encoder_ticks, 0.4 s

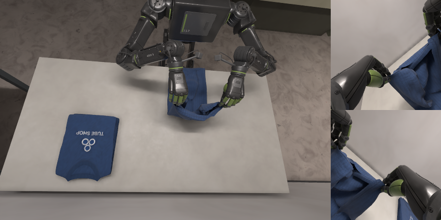R joints 68 29 -43 116 35 -95 45, 540 -100 1094, 35 7 -94, 92 17 35, 0, tips 14 38 126, 22 53 126, 3 53 127, -13 47 122, -28 49 109. L joints 73 32 -49 115 38 -93 50, 542 100 1094, 33 -6 -94, -93 16 -34, 0, tips 14 -39 125, 21 -53 126, 4 -53 126, -13 -47 122, -27 -49 110. Torso joints 387. Base. Camera 797 -228 1740, -31 9 -95, -1 100 10
2825,2379,1561,3369,2449,965,2563,0,14,38,126,22,53,126,3,53,127,-13,47,122,-28,49,109,2881,2410,1491,3356,2485,988,2614,0,14,-39,125,21,-53,126,4,-53,126,-13,-47,122,-27,-49,110,387,0,0,2048

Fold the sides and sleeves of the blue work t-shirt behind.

2828,2392,1560,3423,2465,929,2594,0,16,59,118,20,42,122,4,44,123,-13,47,122,-28,50,109,2884,2420,1493,3408,2499,951,2644,0,17,-56,118,20,-43,122,4,-48,123,-13,-47,122,-27,-49,109,385,22,-1,2048
